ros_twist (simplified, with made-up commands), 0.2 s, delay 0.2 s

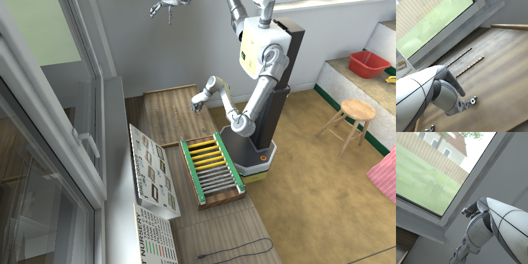R 589 -355 492, 43 0 -90, 89 -15 43, 104, tips 9 -10 133, 25 112 135, 7 113 135, -11 113 131. L 476 75 58, 0 0 -100, -100 2 0, 4, tips 16 -36 134, 17 -65 135, 7 -47 80, -11 -44 72. Base. Camera 810 1207 1101, -20 -66 -73, -96 28 0

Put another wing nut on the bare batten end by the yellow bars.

right_twist: {linear: {x: 0.000, y: 0.000, z: 0.000}, angular: {x: 0.00, y: 0.00, z: 0.00}}
right_gripper: {position: 0.104}
right_thumb: {thumb_x: 0.000, thumb_y: 0.000, thumb_z: 0.000}
right_index: {index_x: 0.000, index_y: 0.000, index_z: 0.000}
right_middle: {middle_x: 0.000, middle_y: 0.000, middle_z: 0.000}
right_ring: {ring_x: 0.000, ring_y: 0.000, ring_z: 0.000}
left_twist: {linear: {x: -0.006, y: 0.006, z: -0.032}, angular: {x: 0.00, y: 0.00, z: 0.00}}
left_gripper: {position: 0.004}
left_thumb: {thumb_x: 0.000, thumb_y: 0.000, thumb_z: 0.000}
left_index: {index_x: 0.000, index_y: 0.000, index_z: 0.000}
left_middle: {middle_x: 0.000, middle_y: 0.000, middle_z: 0.000}
left_ring: {ring_x: 0.000, ring_y: 0.000, ring_z: 0.000}
cmd_vel: {linear: {x: 0.000, y: 0.000}, angular: {z: 0.00}}
